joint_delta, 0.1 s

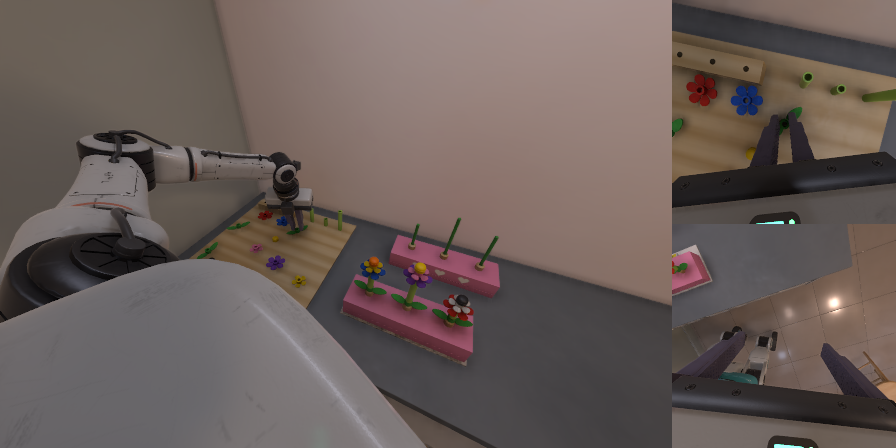R joints -29 130 54 112 128 -92 51, 366 -246 339, 0 0 -100, 0 -100 0, 128. L joints 49 88 -68 88 76 -60 52, 406 625 33, 19 20 -96, 73 -68 0, 16. Torso joints 391. Base. Head 51 40. Camera 124 66 550, 48 60 -64, 78 -63 0

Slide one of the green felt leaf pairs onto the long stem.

R500500500500500500500500 L518505522523500460494498 B500500500
